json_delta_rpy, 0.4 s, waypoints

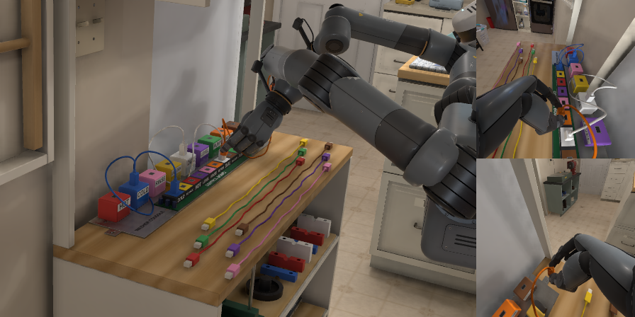R 549 -427 152, 58 25 -77, 17 -97 -19, 1, tips 13 34 123, 24 57 124, 6 45 63, -13 42 57. L 578 -121 72, 64 -8 -76, 13 -97 21, 4, tips 18 -31 123, 24 -58 125, 6 -45 63, -14 -43 57. Base. Camera 162 1356 607, 24 -91 -34, -95 -28 8

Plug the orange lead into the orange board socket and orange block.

{"right": {"position": {"x": 0.0, "y": 0.0, "z": 0.1}, "grip": 0.00, "thumb": {"thumb_x": 6.0, "thumb_y": 19.4, "thumb_z": -6.5}, "index": {"index_x": -2.0, "index_y": -18.9, "index_z": -8.7}, "middle": {"middle_x": 0.0, "middle_y": 0.0, "middle_z": -0.1}, "ring": {"ring_x": 0.2, "ring_y": -0.4, "ring_z": 0.3}}, "left": {"position": {"x": 15.9, "y": 1.4, "z": -8.0}, "rotation": {"roll": 2.3, "pitch": -0.9, "yaw": -1.8}, "grip": 0.00, "thumb": {"thumb_x": 2.3, "thumb_y": -8.3, "thumb_z": -2.2}, "index": {"index_x": -1.1, "index_y": 8.7, "index_z": -3.3}, "middle": {"middle_x": 0.0, "middle_y": 0.7, "middle_z": 0.5}, "ring": {"ring_x": 0.2, "ring_y": 0.7, "ring_z": 0.7}}}
